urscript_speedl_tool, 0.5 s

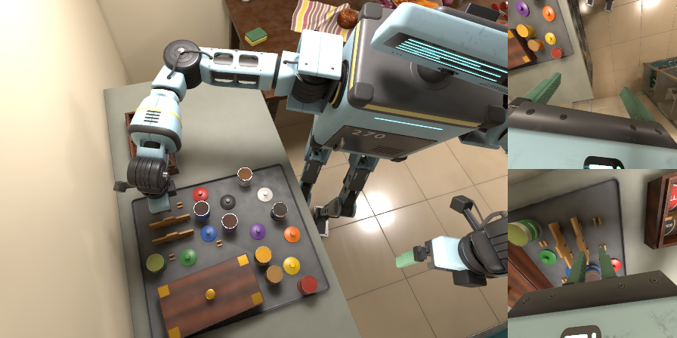R -193 837 299, 0 100 0, -28 0 96, 24. L 399 589 94, -1 100 0, 99 0 -15, 110. Base. Camera 946, 7 89 45, 100 -8 0

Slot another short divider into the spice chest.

speedl(in_tool([-0.005, -0.052, 0.022, 0.00, 0.00, 0.00]), a=5) # right
rq_move(200) # right
speedl(in_tool([0.000, 0.000, 0.000, 0.00, 0.00, 0.00]), a=5) # left
rq_move(0) # left
set_base([0.000, 0.000, 0.000])
